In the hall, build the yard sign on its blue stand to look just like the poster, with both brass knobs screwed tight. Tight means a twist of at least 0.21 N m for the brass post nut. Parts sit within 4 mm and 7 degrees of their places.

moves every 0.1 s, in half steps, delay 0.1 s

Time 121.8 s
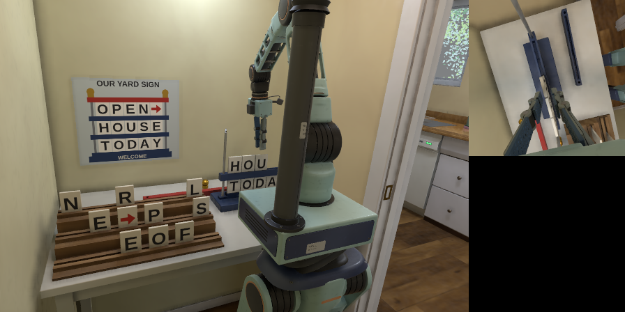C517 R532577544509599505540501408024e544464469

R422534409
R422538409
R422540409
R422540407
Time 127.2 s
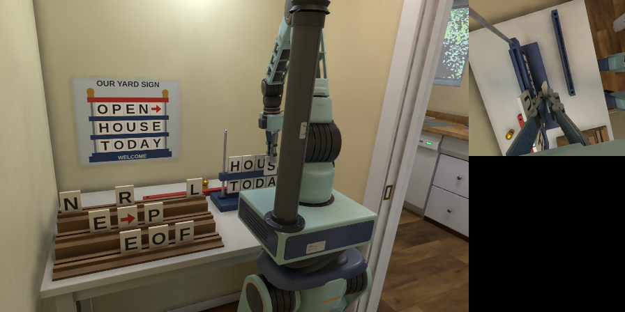C517 R547590539509600503539499408007e547464469

R530490561
R510492560
R494494552502498498500
R488494541
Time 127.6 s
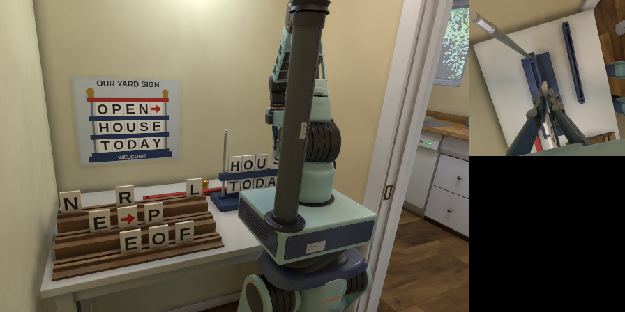C517 R553588552509599503539499408007e549467477

R491496520502500500500
hold
R500500500
hold
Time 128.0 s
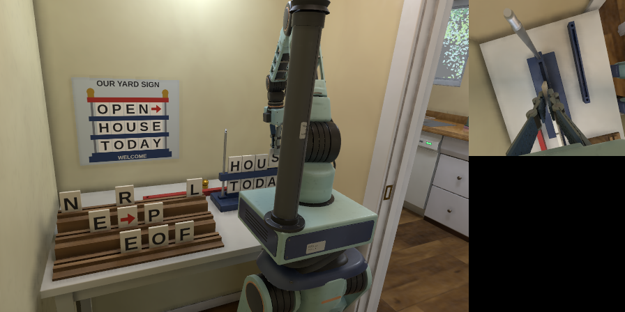C517 R551587556510599504540500408007e548469480

hold
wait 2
R498502498
R496506498498500500500
R494508498
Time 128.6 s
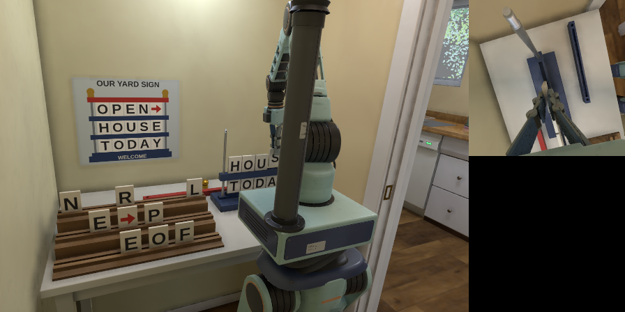C517 R551587556510599504540500408007e548469480

R496510498
R498510498
R500510500
R500510500
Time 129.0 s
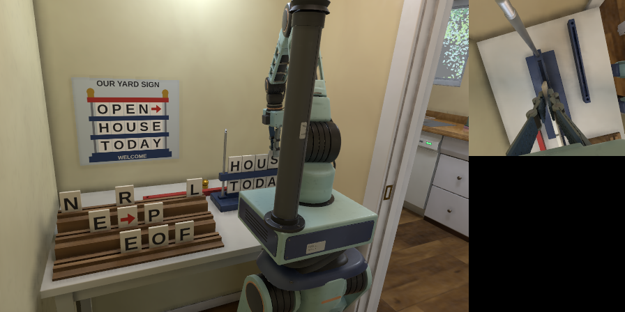C517 R550590556510599503540499408007e548470481

R500510500
R500510500
R500510500
R500510500
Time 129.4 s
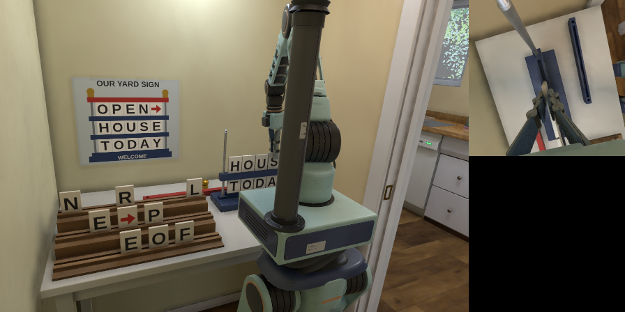C517 R550592556510599503540499408007e548471482

R500508500
hold
hold
R500502500500500500517
hold
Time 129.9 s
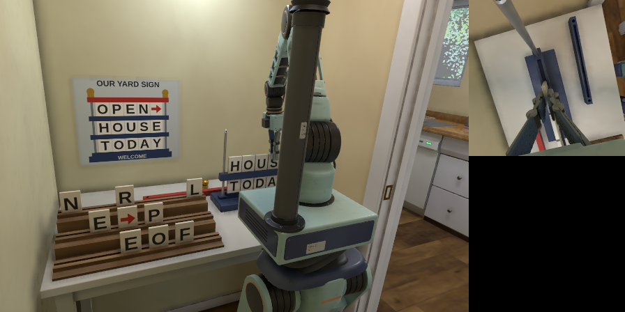C517 R550593556510599504540499408007e548471483

hold
hold
hold
hold
